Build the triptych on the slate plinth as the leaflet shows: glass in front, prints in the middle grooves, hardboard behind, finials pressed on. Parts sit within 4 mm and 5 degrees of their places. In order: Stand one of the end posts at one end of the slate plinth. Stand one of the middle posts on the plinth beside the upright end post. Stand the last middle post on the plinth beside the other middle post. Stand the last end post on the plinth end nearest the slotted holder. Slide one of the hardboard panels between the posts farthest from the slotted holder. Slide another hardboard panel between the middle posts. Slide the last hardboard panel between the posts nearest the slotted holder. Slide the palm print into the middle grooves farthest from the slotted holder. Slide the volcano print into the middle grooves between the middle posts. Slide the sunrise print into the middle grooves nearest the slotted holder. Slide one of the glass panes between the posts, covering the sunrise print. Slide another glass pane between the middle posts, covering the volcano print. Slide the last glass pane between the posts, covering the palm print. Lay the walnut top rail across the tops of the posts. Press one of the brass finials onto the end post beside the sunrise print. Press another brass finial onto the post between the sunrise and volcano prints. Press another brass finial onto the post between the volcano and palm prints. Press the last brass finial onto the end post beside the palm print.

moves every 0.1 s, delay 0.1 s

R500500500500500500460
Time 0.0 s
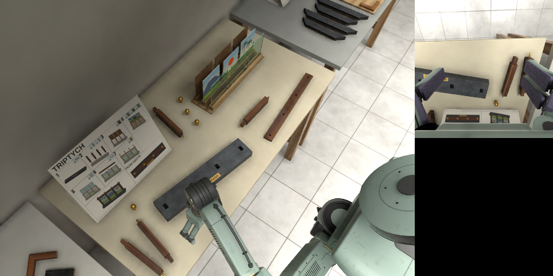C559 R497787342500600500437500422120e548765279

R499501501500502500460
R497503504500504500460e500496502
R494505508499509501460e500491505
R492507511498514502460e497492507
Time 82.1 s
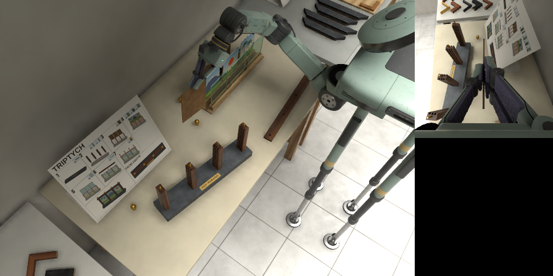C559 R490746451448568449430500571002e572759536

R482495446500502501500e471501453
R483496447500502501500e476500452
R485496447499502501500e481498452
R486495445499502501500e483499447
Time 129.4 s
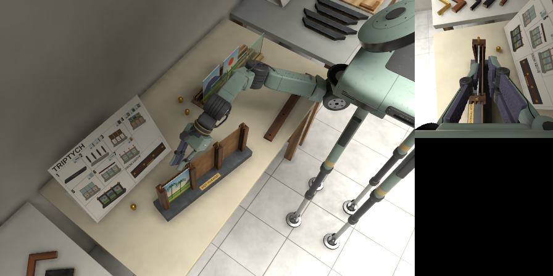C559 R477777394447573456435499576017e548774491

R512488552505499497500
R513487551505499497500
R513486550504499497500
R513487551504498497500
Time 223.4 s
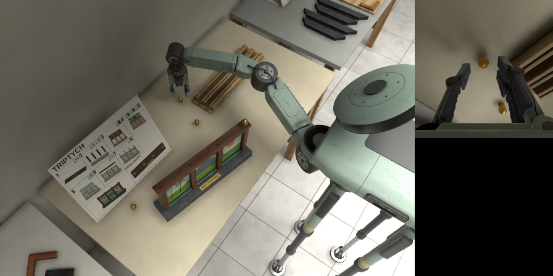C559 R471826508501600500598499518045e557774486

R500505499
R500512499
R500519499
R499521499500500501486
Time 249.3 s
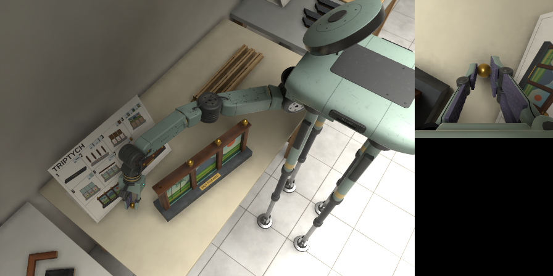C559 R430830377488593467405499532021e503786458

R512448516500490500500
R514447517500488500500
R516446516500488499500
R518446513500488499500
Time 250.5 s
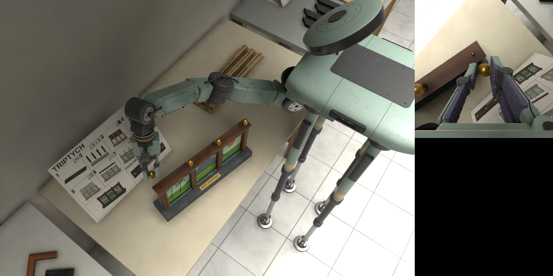C559 R456775381504593465401499487021e511759459

R508507494
R502504498500499499500
R500502500
hold
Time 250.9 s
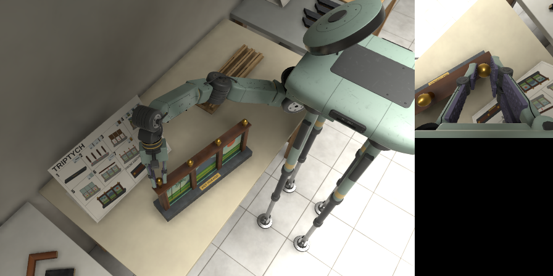C559 R461778378505594465402499482021e510761461

hold
R500500500
R500501498
R500501496
R501502495
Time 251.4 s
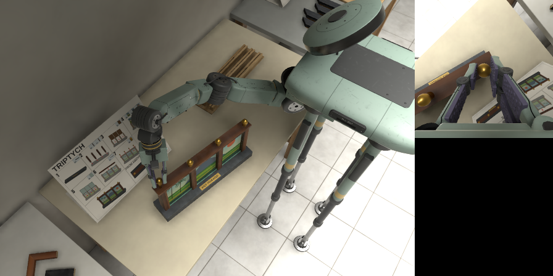C559 R461778377506594465402499482021e510761460

R501502495
R500503497
R500504499
R500505500
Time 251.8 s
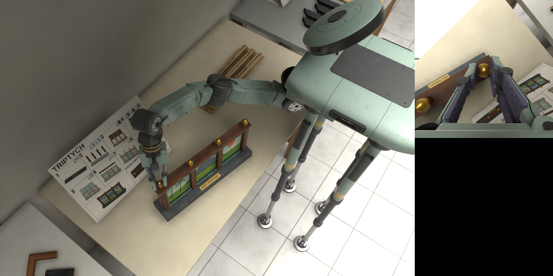C559 R461779376506594465402499482021e510762459

R500504500
R500504500
R500505500
R500505500
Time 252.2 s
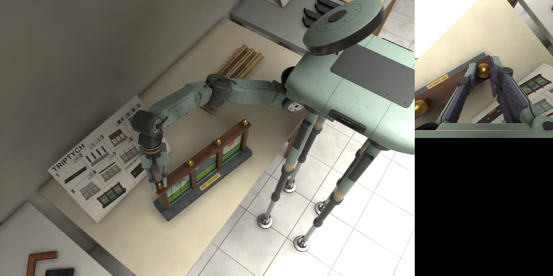C559 R461781375506594465402499482021e509762460

R500504500
R500504500
hold
hold
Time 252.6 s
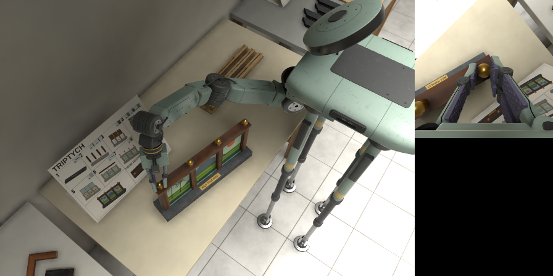C559 R461782376505593465402499482021e509763461

R500500500500500500500
hold
hold
hold
R500500500500500500518
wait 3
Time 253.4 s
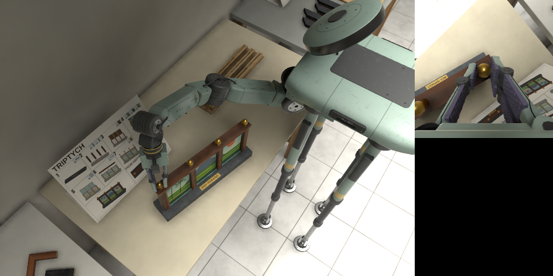C559 R461782376506593465402499482025e509763461

hold
hold
R500499500
R500495499
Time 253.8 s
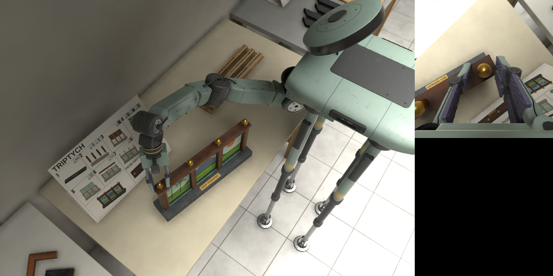C559 R461782376505593465402499482039e509763461

R499489502
R497481509
R495475518500501500520
R499472525
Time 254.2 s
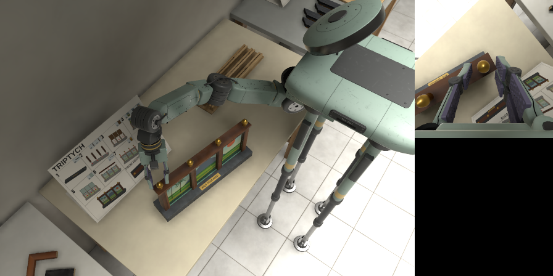C559 R460776378506593465402499482039e510761459

R507472524
R519471513
R527475501
R526483494
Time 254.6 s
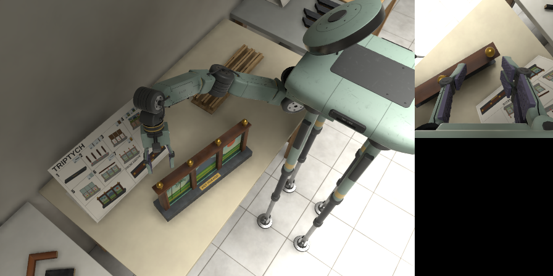C559 R465765385505593464401499483059e512755465

R516493494
R507498496
hold
hold
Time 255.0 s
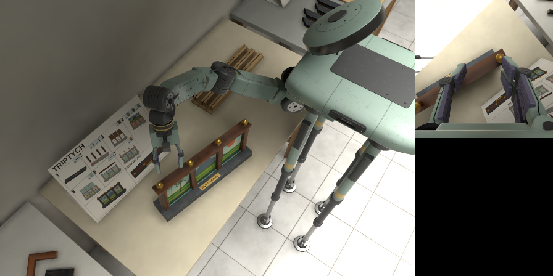C559 R471762383505593465401499483059e513753466

R500500500
hold
hold
hold
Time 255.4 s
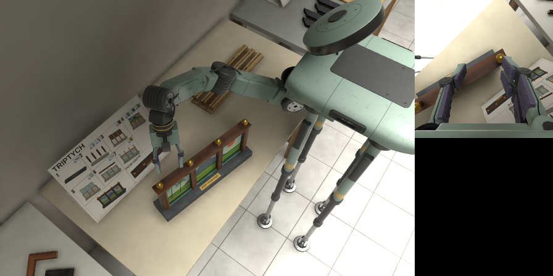C559 R471762383505593465401499483059e513753466

hold
hold
hold
hold
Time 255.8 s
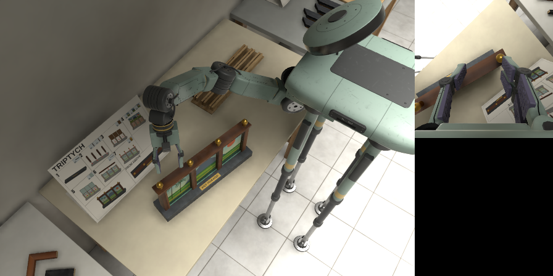C559 R471762383505593465401499483059e513753466

done
